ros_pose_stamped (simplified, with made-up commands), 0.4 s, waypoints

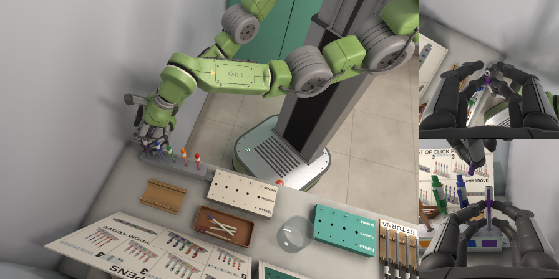R 662 -108 84, 82 58 -1, 58 -82 0, 7, tips 19 -11 146, 18 12 146, -18 11 146, -18 -11 146. L 657 -106 184, 45 -29 -84, -51 -86 3, 21, tips 18 19 147, 18 -17 147, -18 -14 150, -18 10 149. Base. Camera 745 354 833, -29 -42 -86, -80 59 -2
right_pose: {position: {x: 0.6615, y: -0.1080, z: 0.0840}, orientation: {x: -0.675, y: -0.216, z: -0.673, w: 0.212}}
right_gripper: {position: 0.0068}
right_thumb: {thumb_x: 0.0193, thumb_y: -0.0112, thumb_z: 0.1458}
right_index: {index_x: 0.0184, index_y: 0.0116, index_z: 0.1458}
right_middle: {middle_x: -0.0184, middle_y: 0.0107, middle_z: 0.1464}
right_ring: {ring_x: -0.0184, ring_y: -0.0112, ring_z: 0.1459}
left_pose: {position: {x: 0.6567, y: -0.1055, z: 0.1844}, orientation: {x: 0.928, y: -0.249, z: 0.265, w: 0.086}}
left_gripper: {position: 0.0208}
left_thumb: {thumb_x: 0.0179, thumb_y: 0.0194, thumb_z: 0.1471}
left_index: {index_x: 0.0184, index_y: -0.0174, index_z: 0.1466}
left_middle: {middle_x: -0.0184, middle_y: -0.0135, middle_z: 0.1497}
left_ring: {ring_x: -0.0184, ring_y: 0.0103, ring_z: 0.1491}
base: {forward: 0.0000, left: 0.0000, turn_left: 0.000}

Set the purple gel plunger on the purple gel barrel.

right_pose: {position: {x: 0.6615, y: -0.1076, z: 0.0838}, orientation: {x: -0.677, y: -0.217, z: -0.672, w: 0.210}}
right_gripper: {position: 0.0000}
right_thumb: {thumb_x: 0.0196, thumb_y: 0.0037, thumb_z: 0.1388}
right_index: {index_x: 0.0174, index_y: -0.0101, index_z: 0.1341}
right_middle: {middle_x: -0.0194, middle_y: -0.0113, middle_z: 0.1354}
right_ring: {ring_x: -0.0194, ring_y: 0.0099, ring_z: 0.1359}
left_pose: {position: {x: 0.6647, y: -0.1115, z: 0.1824}, orientation: {x: 0.840, y: -0.278, z: 0.452, w: 0.119}}
left_index: {index_x: 0.0184, index_y: -0.0171, index_z: 0.1465}
left_middle: {middle_x: -0.0184, middle_y: 0.0013, middle_z: 0.1442}
left_ring: {ring_x: -0.0184, ring_y: -0.0007, ring_z: 0.1444}
base: {forward: 0.0002, left: 0.0002, turn_left: 0.000}
